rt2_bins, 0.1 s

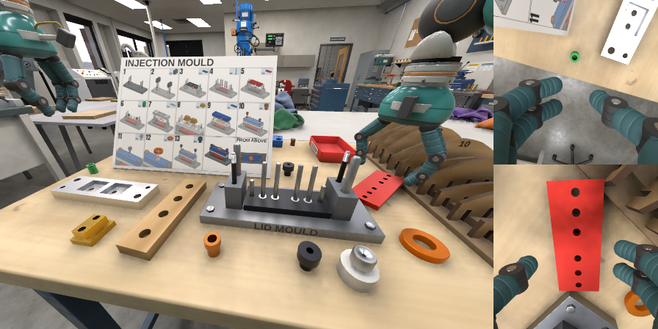R 524 -221 910, 1 1 -100, -72 -70 -1, 70, tips 0 -44 145, 12 43 147, -12 43 147. L 501 460 1015, 0 1 -100, -97 -24 0, 24, tips 0 21 146, 12 -20 147, -12 -20 147. Base. Head 8 28. Camera 198 13 1068, 87 12 -47, 14 -99 0

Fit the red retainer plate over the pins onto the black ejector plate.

0 128 128 120 128 128 128 114 128 128 128 128 128 128 128 128 128 128 128 128 128 128 128 206 128 128 128 128 128 128 128 128 128 128 128 128 128 128
